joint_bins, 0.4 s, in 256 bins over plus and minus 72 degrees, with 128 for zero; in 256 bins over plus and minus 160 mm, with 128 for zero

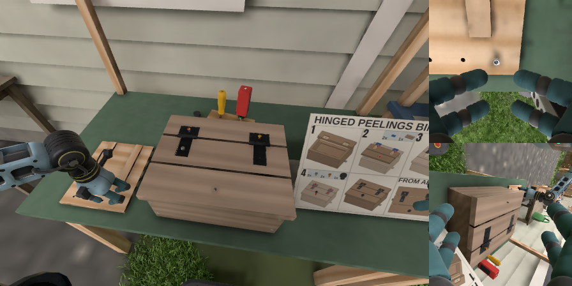R joints 115 111 -95 122 148 -96 -78, 273 -289 320, -8 82 -57, -20 54 82, 99, tips 19 -58 131, 19 58 131, -19 58 131, -19 -58 131. L joints 85 92 -106 130 -103 74 -51, 327 348 54, -1 0 -100, 0 -100 0, 22, tips 19 19 109, 19 -19 109, -19 -19 109, -19 19 109. Torso joints 676. Base. Head 8 49. Camera 129 11 581, 65 9 -76, 14 -99 0

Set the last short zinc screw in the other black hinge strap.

128 128 128 128 128 128 128 228 128 128 128 128 128 128 128 128 128 128 128 128 125 128 127 127 126 125 128 49 128 128 128 128 128 128 128 128 128 128 128 128 128 128 128 128 128 128
